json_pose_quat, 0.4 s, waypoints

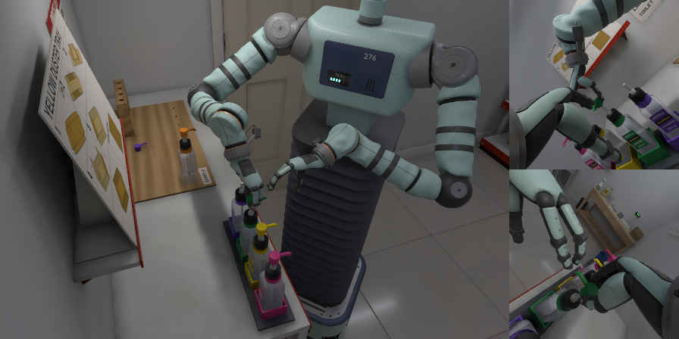R 466 -107 222, 2 -1 -100, 55 83 1, 15, tips 13 23 104, 17 52 105, 4 50 105. L 381 -57 218, 48 -27 -84, -70 47 -55, 81, tips 13 10 103, 18 -85 105, 4 -89 105. Base. Camera 1042 192 879, -68 -34 -65, -46 89 1
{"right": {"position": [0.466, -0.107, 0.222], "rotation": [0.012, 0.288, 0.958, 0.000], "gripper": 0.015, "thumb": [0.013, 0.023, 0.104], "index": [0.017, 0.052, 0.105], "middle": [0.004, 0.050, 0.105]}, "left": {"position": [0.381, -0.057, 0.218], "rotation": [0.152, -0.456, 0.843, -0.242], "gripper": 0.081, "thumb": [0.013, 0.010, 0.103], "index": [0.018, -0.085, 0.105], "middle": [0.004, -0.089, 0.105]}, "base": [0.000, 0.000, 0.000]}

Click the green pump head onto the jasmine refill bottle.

{"right": {"position": [0.466, -0.107, 0.214], "rotation": [0.013, 0.288, 0.958, 0.000], "gripper": 0.001, "thumb": [0.013, 0.033, 0.102], "index": [0.017, 0.045, 0.103], "middle": [0.004, 0.045, 0.103]}, "left": {"position": [0.417, -0.082, 0.215], "rotation": [0.147, -0.445, 0.850, -0.243], "index": [0.017, -0.089, 0.104], "middle": [0.005, -0.088, 0.105]}}
